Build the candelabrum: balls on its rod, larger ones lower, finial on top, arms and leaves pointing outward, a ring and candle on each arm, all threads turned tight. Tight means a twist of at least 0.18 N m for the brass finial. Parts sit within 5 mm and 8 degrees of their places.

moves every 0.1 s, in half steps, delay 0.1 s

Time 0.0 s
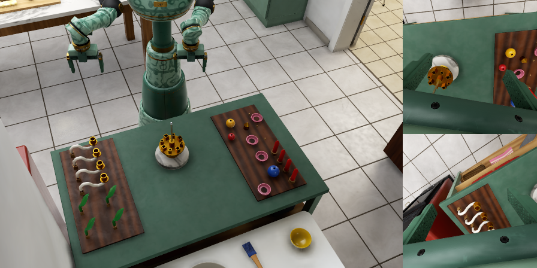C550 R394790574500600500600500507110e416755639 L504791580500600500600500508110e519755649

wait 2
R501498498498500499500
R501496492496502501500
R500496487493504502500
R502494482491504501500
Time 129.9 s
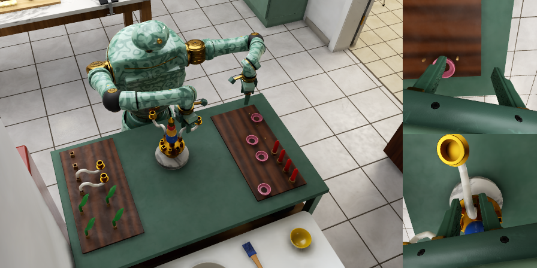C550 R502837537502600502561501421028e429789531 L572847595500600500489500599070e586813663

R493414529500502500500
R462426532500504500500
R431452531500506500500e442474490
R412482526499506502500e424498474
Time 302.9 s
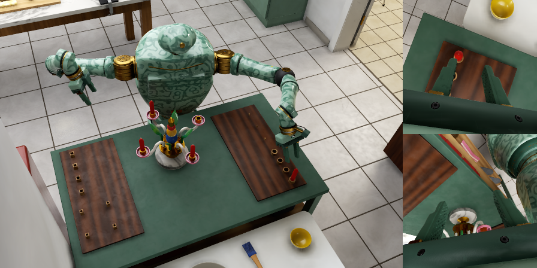C550 R397817560534594496511500599070e349814607 L616835493525587458415499448040e613804587

L521548492
L507528498
hold
hold
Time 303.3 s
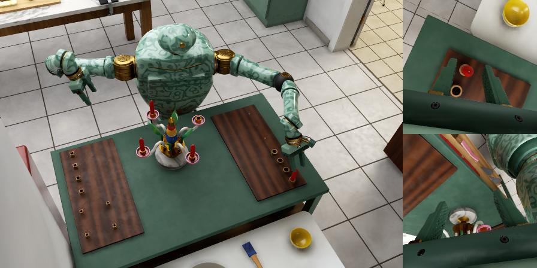C550 R397817560534594496511500599070e349814607 L623845491528587459417500444040e613809585

hold
L498520499
L498540499
L499548502
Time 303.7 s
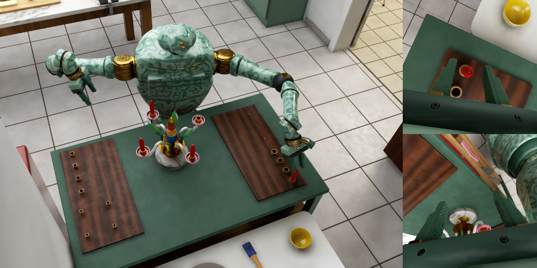C550 R397817560534594496511500599070e349814607 L623848491528587459417500444040e613810585

L499544502
L499540502
L500532500
L500518500
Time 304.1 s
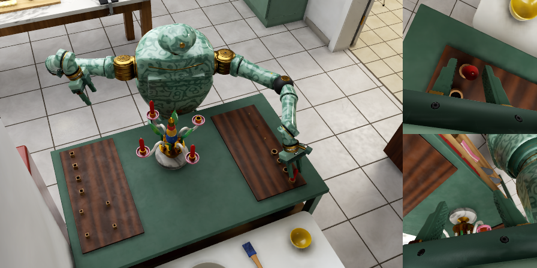C550 R397817560534594496511500599070e349814607 L623858491528587459417500444040e613814586

hold
hold
L499498502500498500476
hold
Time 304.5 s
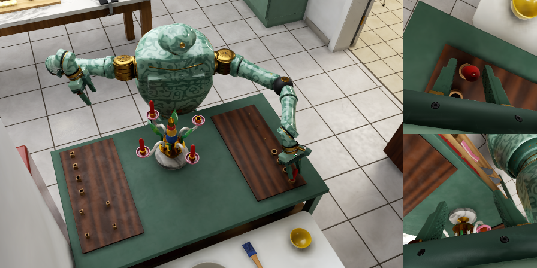C550 R397817560534594496511500599070e349814607 L623859490528587459417500444039e613815586

hold
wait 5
L500496500
L500484500
L499472502500500500491
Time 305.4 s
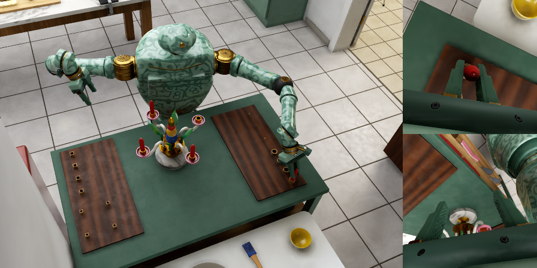C550 R397817560534594496511500599070e349814607 L623859490528587459418500443019e613815586

L499466502500500500491
L499470502500500500491
L500482500
hold
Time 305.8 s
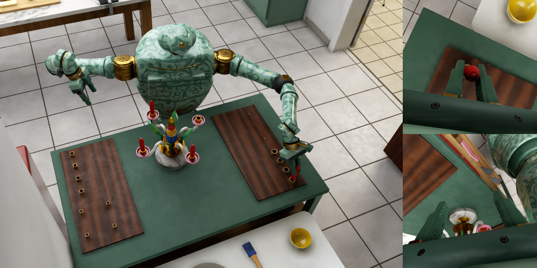C550 R397817560534594496511500599070e349814607 L623852491528587459418500443018e613812586

hold
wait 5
L501498503
hold
hold
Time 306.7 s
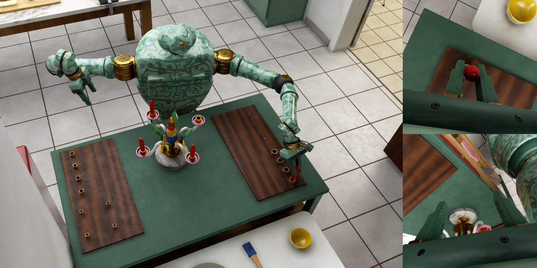C550 R397817560534594496511500599070e349814607 L623852491528587459418500443018e613812585

hold
L497476503
L490452505
L469436517
L446434531
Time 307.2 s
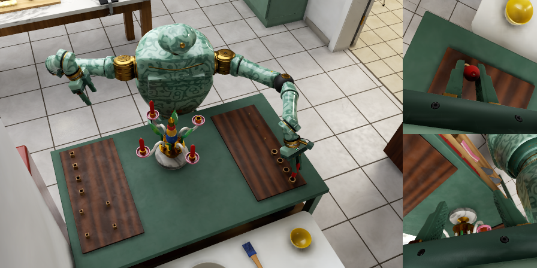C550 R397817560534594496511500599070e349814607 L622847491528587459418500443018e613810586

L428448540
L416466547
L411474549e504476514
L409476549
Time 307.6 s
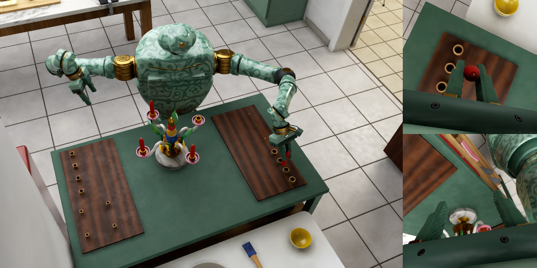C550 R397817560534594496511500599070e349814607 L610837498529586458418500443018e614805589

L406476550
L408476551
L408476551502502501500
L409478549
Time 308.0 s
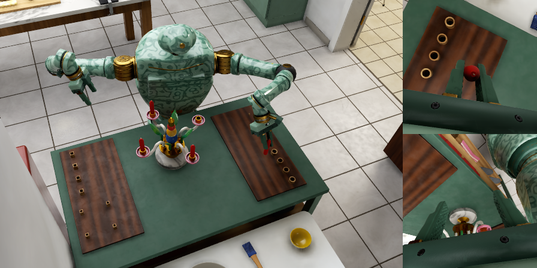C550 R397817560534594496511500599070e349814607 L588831510529586458418500443018e614800590

L409476549
L408476551
L408476551
L409476549
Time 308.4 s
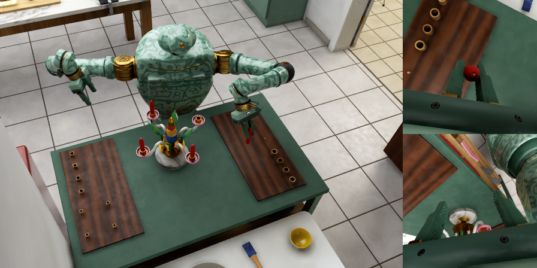C550 R397817560534594496511500599070e349814607 L568826520529586458417500444018e609794586

L408476551
L408476551
L406476550
L408476551e435454467
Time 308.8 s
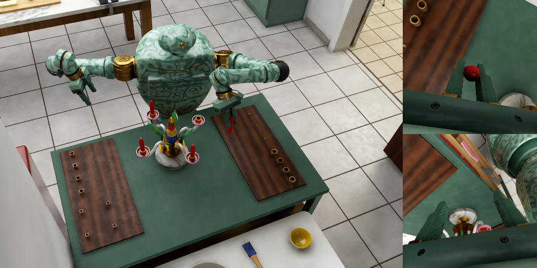C550 R397817560534594496511500599070e349814607 L548821531529586458417500444018e600786579

L408476551e429448473
L408478551
L408482551
L411488547
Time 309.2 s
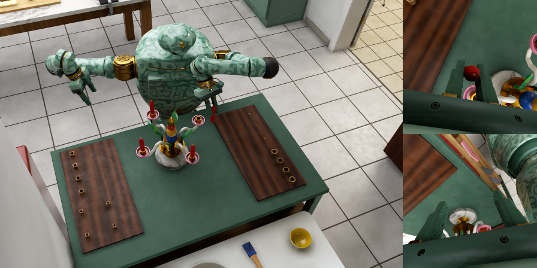C550 R397817561534594496511500599070e349813607 L529816541529586458417500444018e585775572

L434504536
L462518521
L484516510
hold
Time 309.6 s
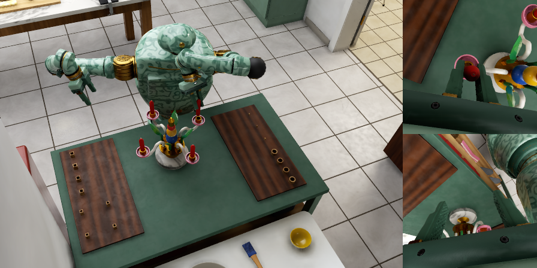C550 R397817560534594496511500599070e349814607 L515816549529586458417500444018e572772567

hold
L499498502
hold
L503500497
L506500494
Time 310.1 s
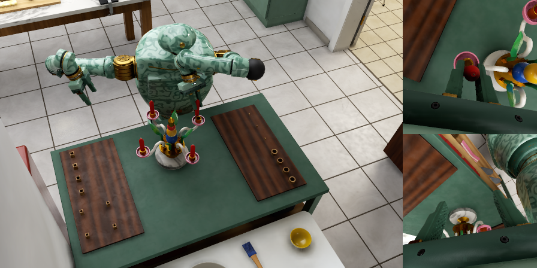C550 R397817560534594496511500599070e349814607 L514817549528587459417500444018e571773566

L507500492
L506500494499500502500
L506500494
L506502494499500502500
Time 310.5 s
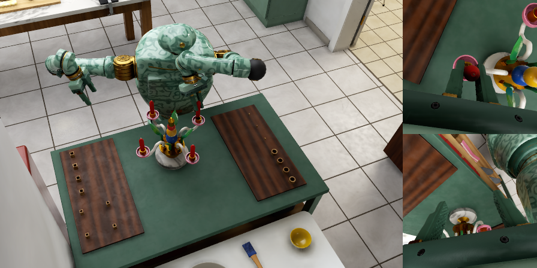C550 R397817560534594496511500599070e349814607 L515817548528587459417500444018e573774566

L504504495
L503508499
L501510503
L499510502
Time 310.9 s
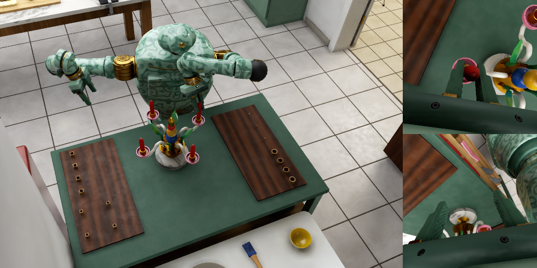C550 R397817560534594496511500599070e349814607 L516818546527587458417499444018e574775566

L500510500
L500510500
L499510502
L499510502
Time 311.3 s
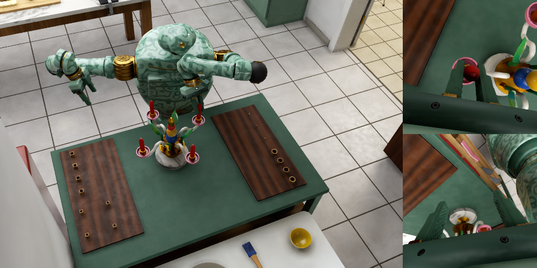C550 R397817560534594496511500599070e349814607 L516821546527587458417499444018e574776565

L500510500
L500510500
L499510502
L501508503
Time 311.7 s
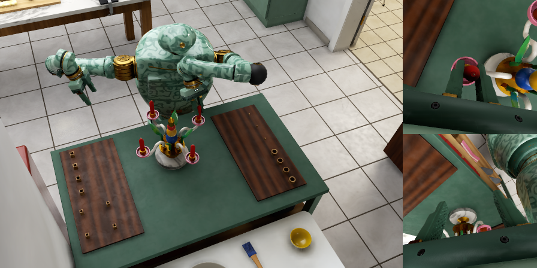C550 R397817560534594496511500599070e349814607 L516823546527587458417499444018e574778564

L501504503
hold
L500500500
hold
hold
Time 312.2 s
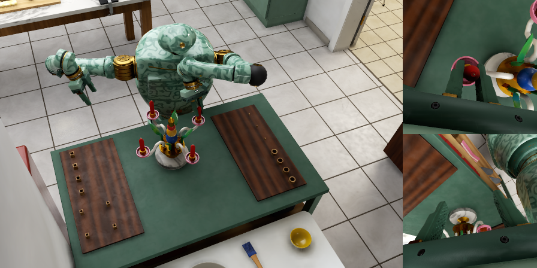C550 R397817560534594496511500599070e349814607 L516825546527587458417499444018e574779564

hold
L499498502500500500516
hold
hold
hold
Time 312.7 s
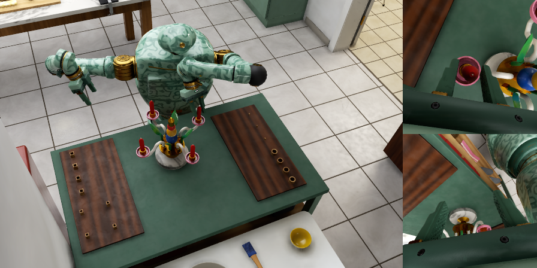C550 R397817560534594496511500599070e349814607 L516824546527587458417499444034e574779564

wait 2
L499488504
L495468509
L493444517500500500540
L491420520500500500540
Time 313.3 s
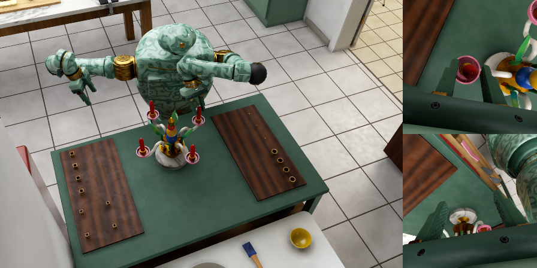C550 R397817560534594496511500599070e349814607 L516823547527587458417499444034e574776565

L512426510500500500540
L550460489500500500517
L580496473
L592514468
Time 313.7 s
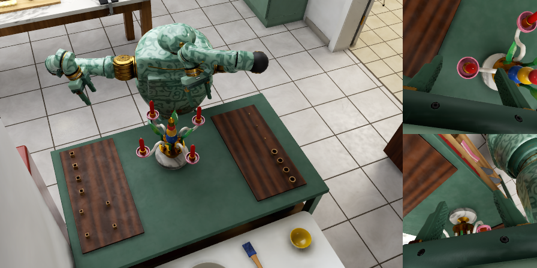C550 R396817561534594496511500599070e349814607 L519808548527587459417499444080e577769572

L595520473
L596522476
L594524475
L591524477
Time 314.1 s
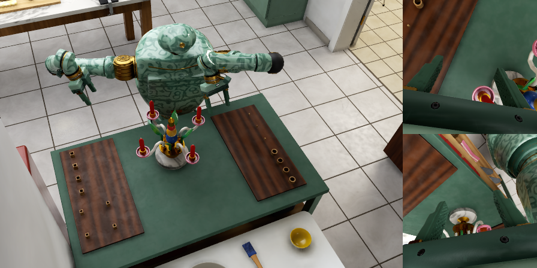C550 R397817560534594496511500599070e349814607 L540812542527587459417499444080e595776580

L582522480
L559516485
L536508493
hold
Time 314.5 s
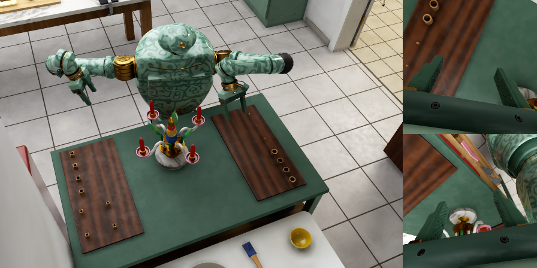C550 R397817560534594496511500599070e349814607 L557817537527587459417499444080e607784589

L502500501
hold
hold
hold
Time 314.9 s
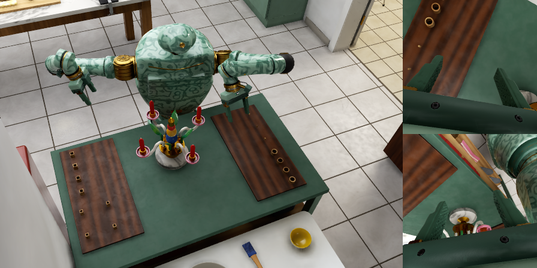C550 R397817560534594496511500599070e349814607 L559817537527587459417499444080e608784590

hold
L500498500
hold
hold
